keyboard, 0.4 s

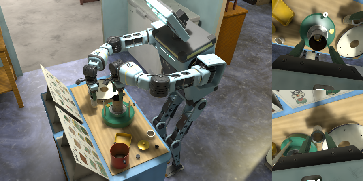R -262 1122 1275, 0 100 0, -45 0 89, 47. L -94 1041 1203, 0 100 0, -46 0 89, 82. Base. Camera 1247, 1 64 77, 100 -2 0

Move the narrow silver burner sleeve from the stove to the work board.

R> f2 x10 L> a1 f4 s1
